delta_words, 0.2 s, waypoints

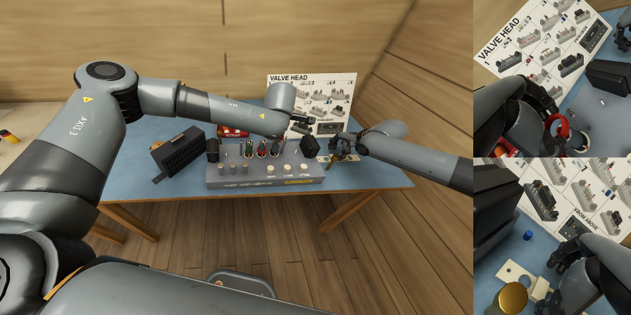R 440 508 476, 1 100 0, -6 0 100, 50, tips 17 13 123, 27 80 125, 6 80 125, -13 40 66. L 163 396 461, 1 100 1, -36 1 -93, 33, tips 17 -22 123, 26 -71 124, 6 -71 125, -14 -42 57. Camera 1357, 0 75 66, 100 0 0

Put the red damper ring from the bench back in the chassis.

R down 14 near 1 close 1t500500500i500500500m500500499r500501499 L down 2 close 16t503472492i499513497m500514495r500500500
